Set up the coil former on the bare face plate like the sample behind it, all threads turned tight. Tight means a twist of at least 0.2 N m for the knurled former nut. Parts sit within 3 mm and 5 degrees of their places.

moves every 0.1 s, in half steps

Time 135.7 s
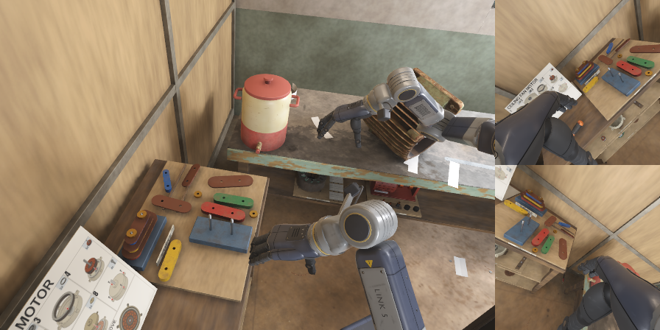C543 R575652445500600500407500537096t515488623i521606624m504606625r487607622l472604602e657647461 L524650341500600500593500463096t515512623i521394624m504394625r487393622l472396602e564643268

R502498499 L502498499
B502499501
B508496503
B517493505
B525490507
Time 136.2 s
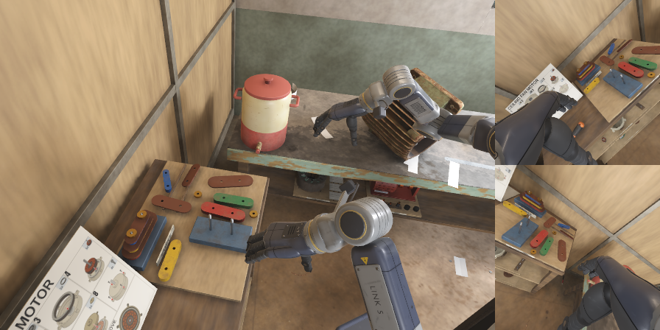C543 R570651447500600500407500536096t515488623i521606624m504606625r487607622l472604602e653647464 L521650343500600500593500464096t515512623i521394624m504394625r487393622l472396602e562643270

B532487510
B538484512
B544481514
B548480515
B551479516
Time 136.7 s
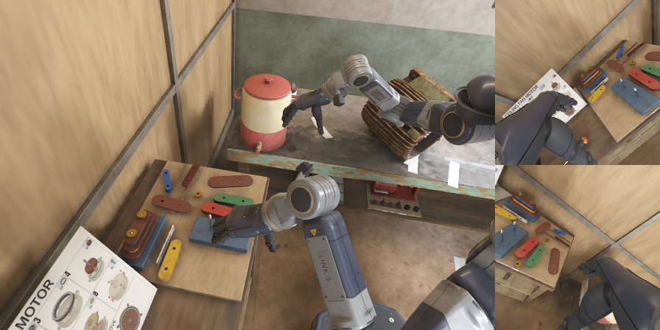C543 R546652460500600500405500531096t515488623i521606624m504606625r487607622l472604602e629647480 L502650354500600500595500469096t515512623i521394624m504394625r487393622l472396602e548643282

B553478516
L501500498 B555477517
B554478517
B553478517
B550479516
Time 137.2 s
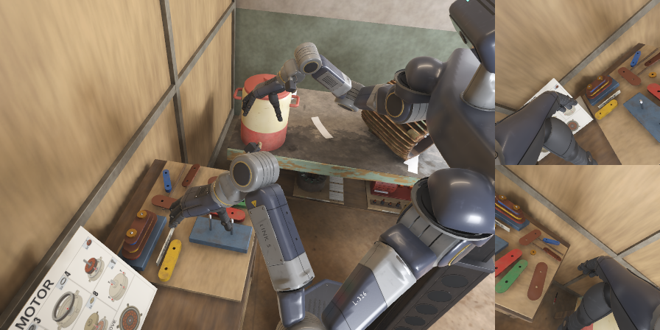C543 R514652475500600500403500525096t515488623i521606624m504606625r487607622l472604602e597647500 L477651366500600500597500475096t515512623i521394624m504394625r487393622l472396602e529643297

B546481514
B540483512
R505498495 B535485511
B528488509
B520492507
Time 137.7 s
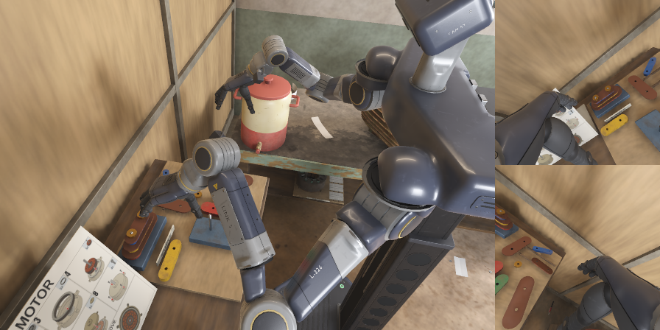C543 R493652483500600500402500521096t515488623i521606624m504606625r487607622l472604602e573647513 L461651373500600500598500479096t515512623i521394624m504394625r487393622l472396602e514643306

B512495504
B505498502
hold
hold
hold
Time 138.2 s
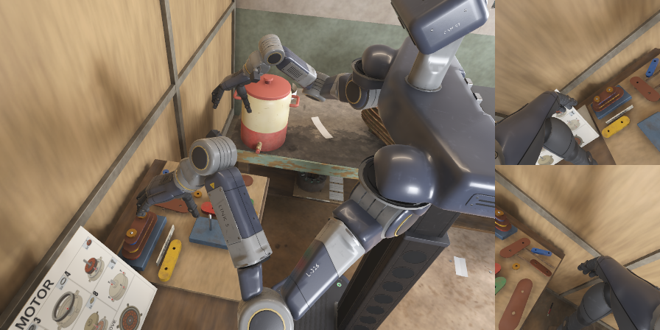C543 R492651483500600500402500520096t515488623i521606624m504606625r487607622l472604602e569647515 L460650372500600500598500480096t515512623i521394624m504394625r487393622l472396602e512643308

hold
hold
hold
hold
hold
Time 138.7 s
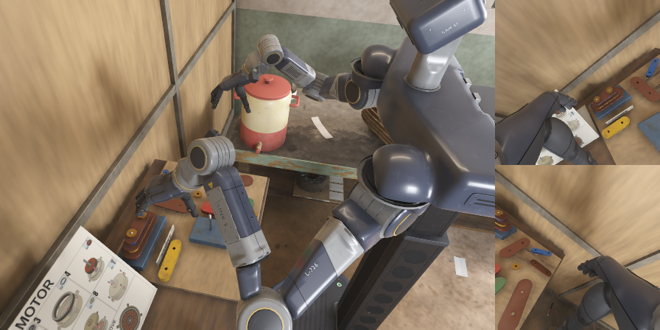C543 R491652484500600500402500520096t515488623i521606624m504606625r487607622l472604602e569647515 L459650373500600500598500480096t515512623i521394624m504394625r487393622l472396602e512643308

R502502500 L504502497
R502512500e498512500 L502512500e498512502
R502526500e496526501 L500526500e498526502
R502538500e498538500 L500538500e498538502
R502546498e500546498 L502546500e502546502
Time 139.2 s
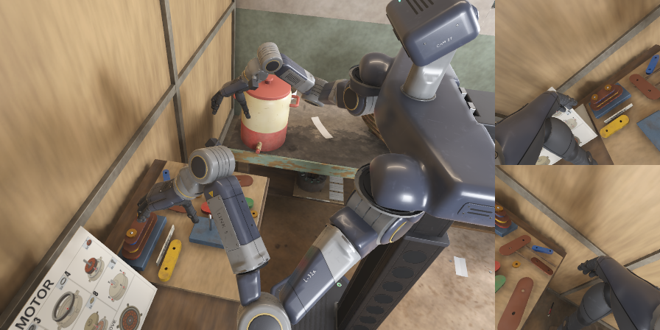C543 R491659484500600500402500520096t515488623i521606624m504606625r487607622l472604602e569652514 L459658373500600500598500480096t515512623i521394624m504394625r487393622l472396602e512648308

R502548498e501548496 L504548499e504548501
R502542500e502542498 L504542499e502542500
R504538499e500538500 L502538498e500538500
R504538499e498538500 L502536498e498538500
R502538500e496538501 L502536500e498538500
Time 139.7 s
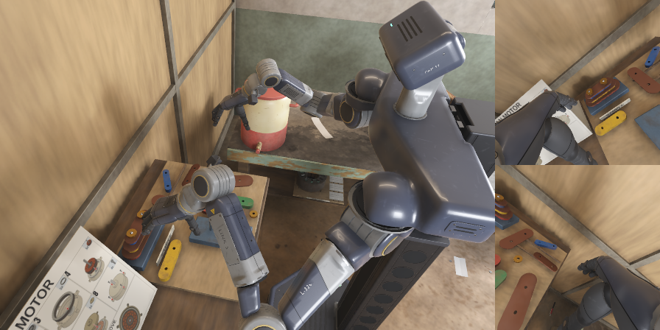C543 R491671484500600500402500520096t515488623i521606624m504606625r487607622l472604602e570665514 L459670373500600500598500480096t515512623i521394624m504394625r487393622l472396602e513661308

R502538500e498540500 L502540500e498540502
R502540500e498540498 L502540500e498542502
R502540500e498542498 L502540500e498540502
R502538500e498540498 L502538500e498540500
R502536498e496536501 L502536500e498538500
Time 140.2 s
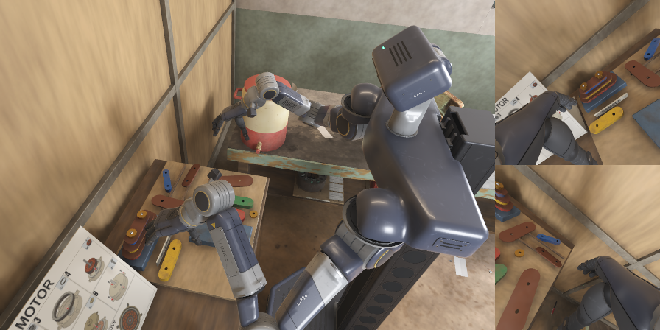C543 R491682484500600500402500520096t515488623i521606624m504606625r487607622l472604602e569676514 L459681373500600500598500480096t515512623i521394624m504394625r487393622l472396602e513672308

R502526498e492530503 L502526500e494532501
R502512500e492518503 L502512500e494518501
R502502500
hold
hold
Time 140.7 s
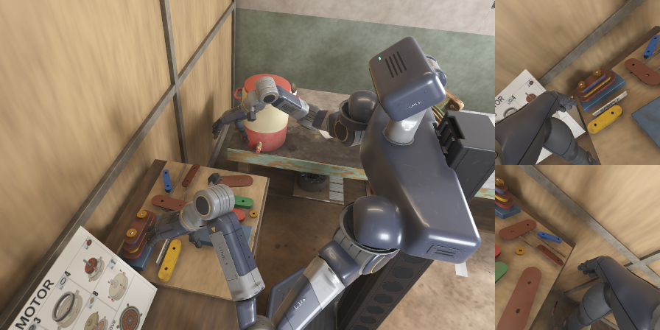C543 R491685484500600500402500520096t515488623i521606624m504606625r487607622l472604602e568680514 L459684373500600500598500480096t515512623i521394624m504394625r487393622l472396602e512676308

L502502498
Rt500501500i500499500m500499500r500499500
R501500492500494500500t500509501i500491501m500491500r500491500l500493504 L506496487500504500500
R501500478500486500500t500511501i500487501m500488500r500488500l500491505 L514490468500508500500
R499500464500478500500t500515501i500486501m500488500r500488500l501491504 L523484446500514500500
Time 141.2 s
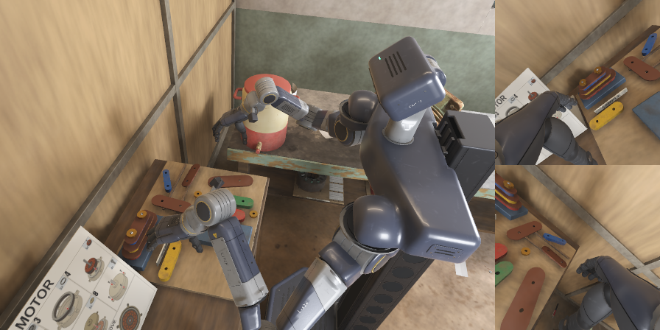C543 R491685481500600500401500513083t515497624i521594625m504597625r487597622l472597606e568681514 L461682368500600500597500475096t515512623i521394624m504394625r487393622l472396602e514677305

R498500454500472500500t500513500i500488500m500488500r500488500l501490504 L531478429500520500500
R499500448500468500500t500513500i500489500m500488500r500488500l500492503 L534476421500522500500
R499500444500464500500t500513500i500489500m500488500r500488500l500490502 L533474417500522500500
R497502444500464500500t500505500i500495500m500490500r500494500e481496494 L532474419500522500500e551500459
R497502446500464500500t500503500i500495500m500495500r500495500e481496496 L530476425500522500500
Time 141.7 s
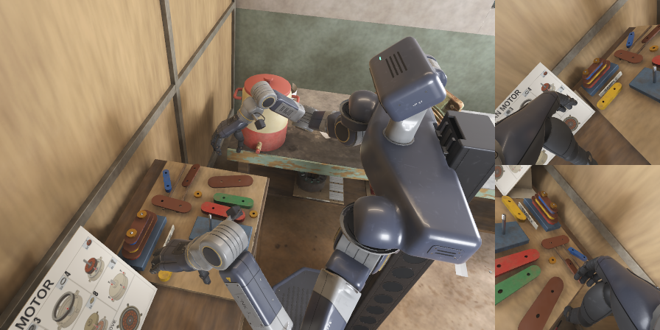C543 R489686466500600501402501480050t515514624i521580626m504579625r488581622l473583610e563680512 L470676346500600500590500456096t515512623i521394624m504394625r487393622l472396602e528679294

R499500446498464500500t500498500i500499500m500500499r500496500l500496499e479498493 L526482440500518500500
R499500446498466500500t500508499i500494499m500499499 L521486457500512500500e528494480
R497502446500466502500t500503500i500499500m500498500l500498500 L511492474500508498500e518488483
R497502446500464500500t500508499i500495499m500497500l500499500 L505496489
R497502448498464500500t500498500i500502500m500499500
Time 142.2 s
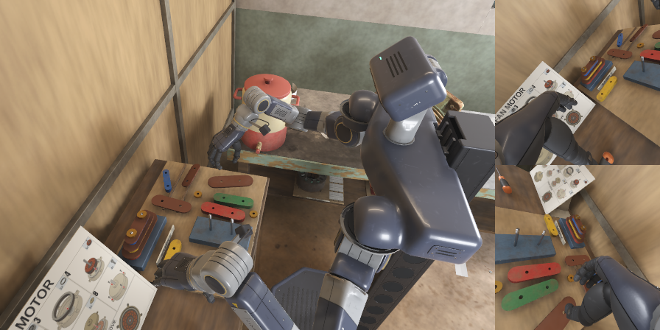C543 R489686452500600501413501451043t515518624i521576625m504577625r488578622l473580609e556679510 L473673337500600500585500448096t515512623i521394624m504394625r487393622l472396602e535678289

R497502448498466500500
R499500446500466500500m500500501
R499500446500464502500
R499504450498464500500
R498510456500466500500
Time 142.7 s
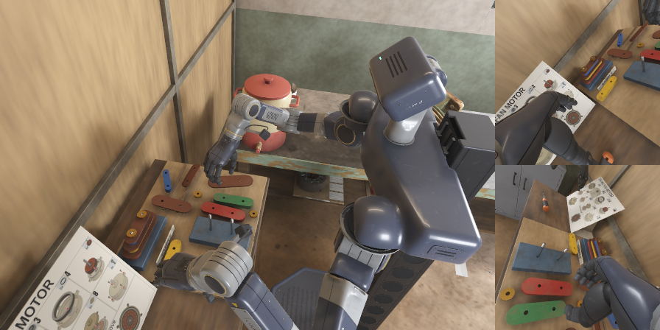C543 R487687436500600500437500422046t515516624i521577625m504577626r488578622l473579609e547678504 L473673337500600500585500448096t515512623i521394624m504394625r487393622l472396602e535677289

R499518460500466500500
R499528464498464500500e484504484
R500544472498466500500
R502564482500468500500
R503566490500474500500
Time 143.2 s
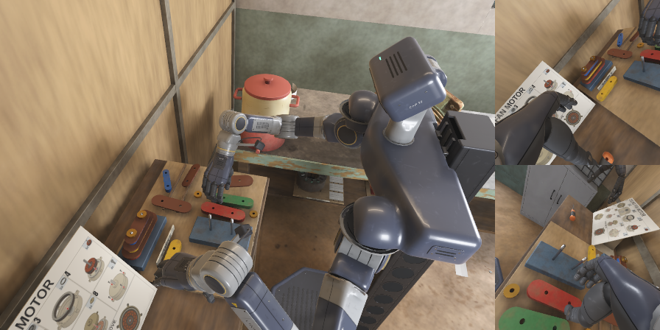C543 R487700427501600500465500406046t515516624i521577625m504577626r488578622l473579609e544682499 L473673337500600500585500448096t515512623i521394624m504394625r487393622l472396602e535678289

R502552498500480502500
R502532500500488502500
R502512502
hold
hold
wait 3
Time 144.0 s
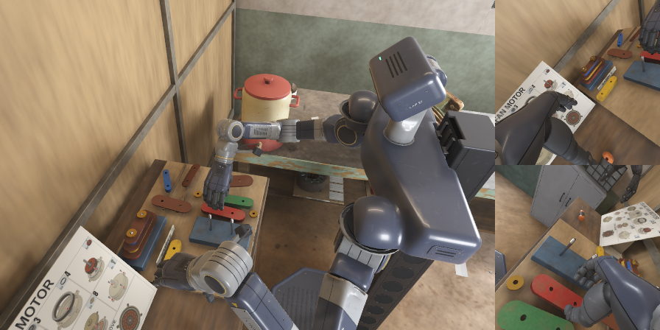C543 R486706427500600500472500404046t515516624i521577625m504577626r488578622l473579609e545685498 L473673337500600500585500448096t515512623i521394624m504394625r487393622l472396602e535678289

R504498501 L504498501
hold
hold
R502502502
R504520499 L502498502
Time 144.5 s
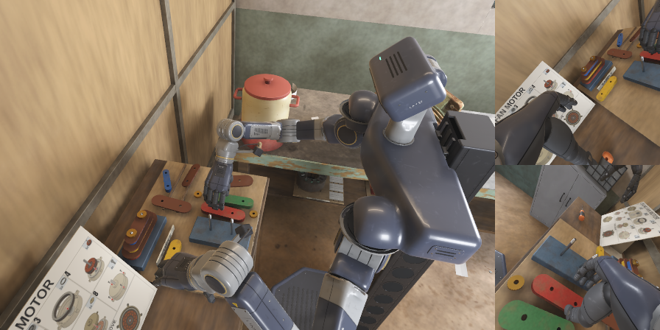C543 R487706427500600500472500404046t515516624i521577625m504577626r488578622l473579609e545686498 L473673338500600500585500448096t515512623i521394624m504394625r487393622l472396602e535678289

R504542499498500500500
R504550501
R504548501e518518498
R504536499
R502522502
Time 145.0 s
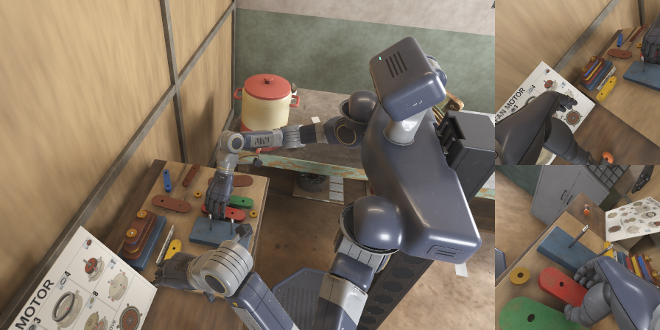C543 R487718427500600499472499404045t515516624i521577625m504576626r488578622l473579609e550691497 L473673338500600500585500448096t515512623i521394624m504394625r487393622l472396602e535677289

R502510502
hold
hold
Rm500502499
Rt500504500i500496500m500496499r500496500l500495500
Rt500505500m500495500r500495500
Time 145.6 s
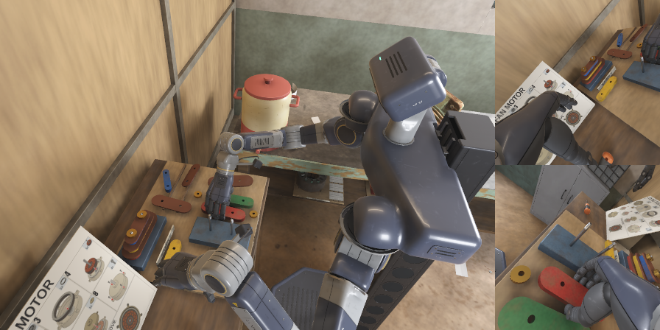C543 R487719427500600500472500404042t515518624i521575625m504575625r488576622l473577609e551692496 L473673338500600500585500448096t515512623i521394624m504394625r487393622l472396602e535677289

Ri500496500r500495500l500495500
Rt500501500i500501500m500501500r500495500l500496500
Rt501514498i500495499m500498499r500498500
Rt502528493i500488498m500494498r500497499
Rt503536488i499482496m500491497r500495499
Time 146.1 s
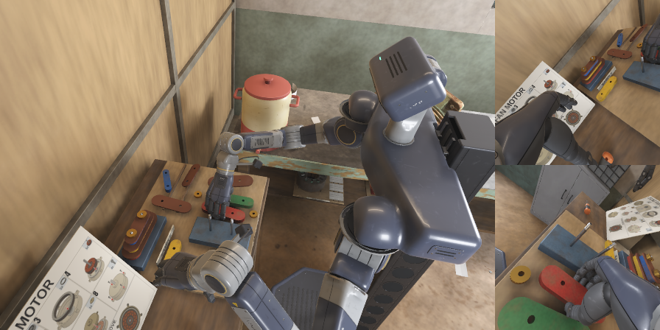C543 R487719427500600500472500404039t516521624i521575625m504574625r487573622l473572609e551692496 L473673338500600500585500448096t515512623i521394624m504394625r487393622l472396602e535677289

Rt502534489m500490497
Rt502534489i499480495m501488497r501494499l500499500
Rt501533489i500479495
hold
R502494500i500480495m500489497l500499500
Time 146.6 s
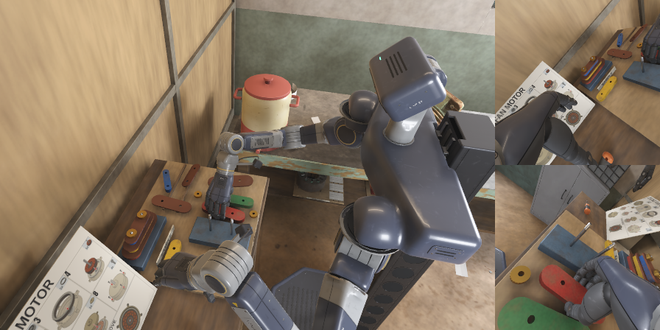C543 R487719427500600500472500404038t517521624i521574625m504573625r488572622l472571609e551692496 L473673338500600500585500448096t515512623i521394624m504394625r487393622l472396602e535677289

R502474500
R502448498
R502424484500498500500
R502410467500496500500
R503412447500494500500t500533489i500481496m501490497e440446486
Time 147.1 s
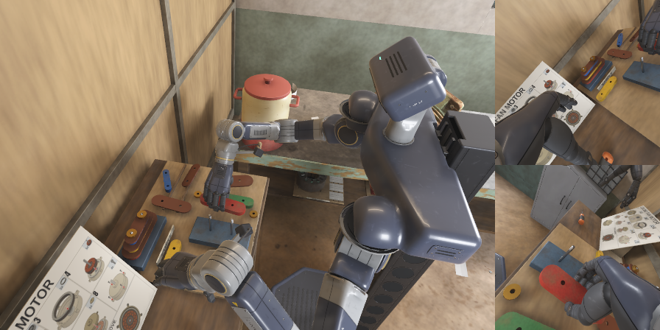C543 R487701422500600500474500403038t516521624i521574625m504573625r488572622l472570609e543685496 L473673338500600500585500448096t515512623i521394624m504394625r487393622l472396602e535677289

R502420435500494500500e436444476
R501430433500494500500e441450465
R502444437500494500500e451460462
R503474449498494500500t499532489i499482495e468478470
R503504463
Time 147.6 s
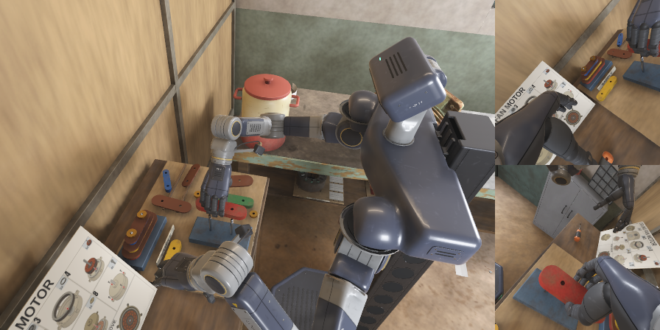C543 R487688405500600500480500402038t516521624i521574625m504573625r488573622l472570609e529672488 L473673337500600500585500448096t515512623i521394624m504394625r487393622l472396602e535678288

R502510484
R502504498
hold
hold
R504504499500496502500
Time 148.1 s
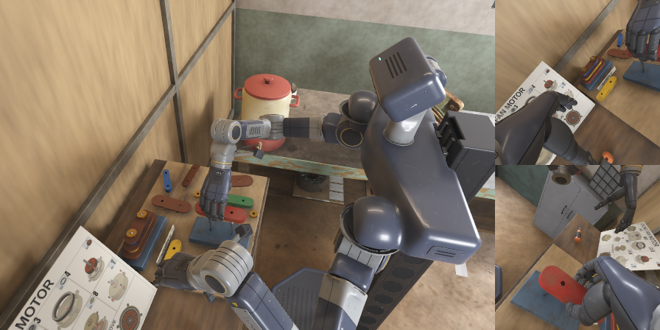C543 R487689404500600499480499402038t515520624i521573625m504573625r488573622l472570609e528673487 L473673338500600500585500448096t515512623i521394624m504394625r487393622l472396602e535678288

R504510497500492502500
R502512500500492502500
R502510502
hold
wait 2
R502500502
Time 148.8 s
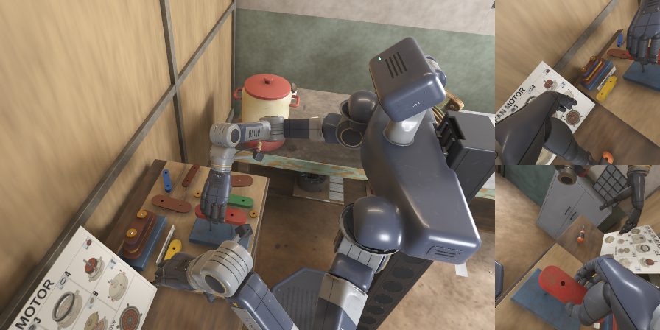C543 R487692403499600500484499401038t515520624i521573625m504573625r488573622l472570609e529675486 L473673338500600500585500448096t515512623i521394624m504394625r487393622l472396602e535678288

R502504502500500498500
R504508501
R504510501
R502508502
R502508502
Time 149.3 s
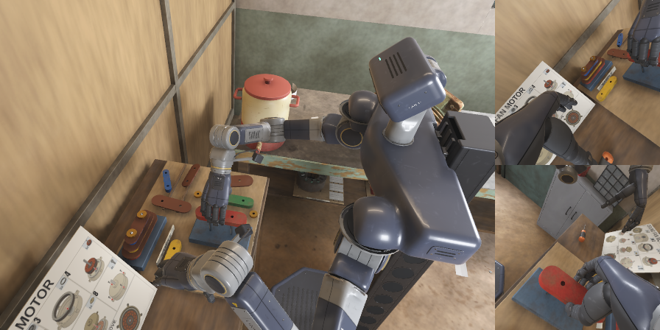C543 R487694403500600499484499401038t515520624i521573625m504573625r488573622l472570609e529676486 L473673338500600500585500448096t515512623i521394624m504394625r487393622l472396602e535678288

R502508502
R502508502
R502508502
R502508502
R502508502
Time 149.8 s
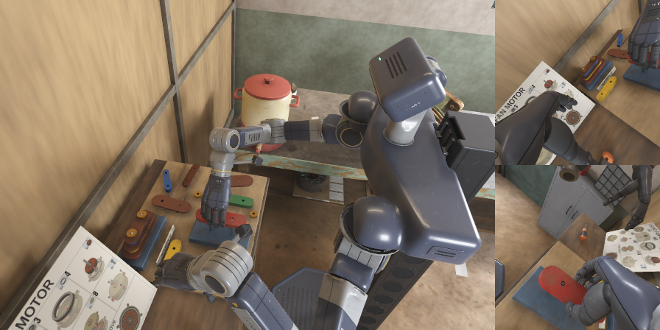C543 R487697403500600500484500401038t515520624i521573625m504573625r488573622l472570609e530678486 L473673338500600500585500448096t515512623i521394624m504394625r487393622l472396602e535678288

R502508502
R502508502
hold
R502498502
R502498502500500500500
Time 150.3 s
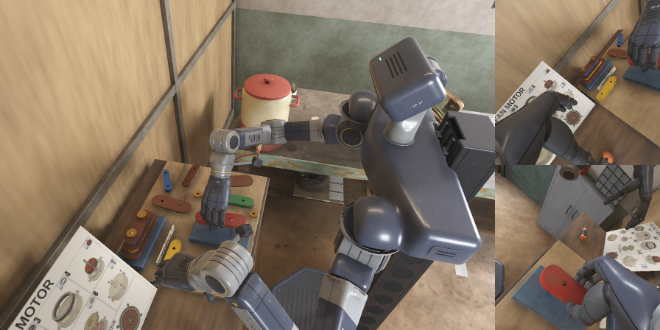C543 R487698403500600499484499401038t514521624i520574625m504574625r488572622l472570609e530678486 L473673338500600500585500448096t515512623i521394624m504394625r487393622l472396602e535678288

Rt502533490i500482496
hold
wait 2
R504516499
R504534499
R504546501t502532490i500483496m500490497r500496499
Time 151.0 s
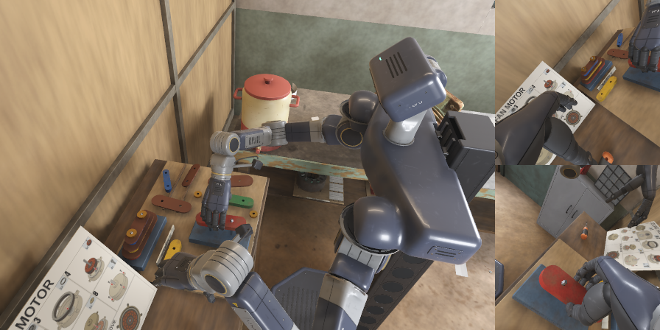C543 R487701403500600499484499401038t514521624i521574625m504574625r488571622l472570609e532680486 L473673338500600500585500448096t515512623i521394624m504394625r487393622l472396602e535678288

R502540502t502531490
R504536501
R504534501r500497499
R504528501
R502518502
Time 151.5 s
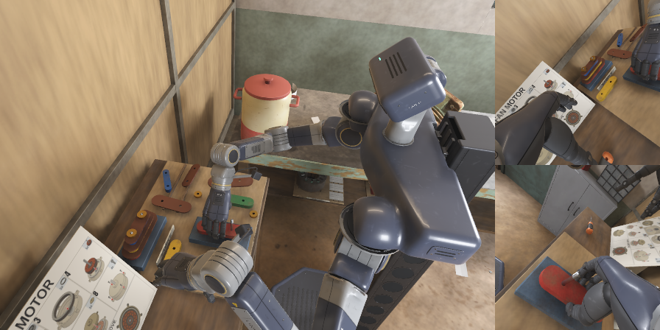C543 R487712403500600499484499401038t514521624i521574625m504574625r488572621l472570609e535686485 L473673338500600500585500448096t515512623i521394624m504394625r487393622l472396602e535678288

R502508502
Rt503531490r500498500
hold
hold
Rt501516497i500491499m500495499r500499500
Rt499500500i500499500m500499500r500499500
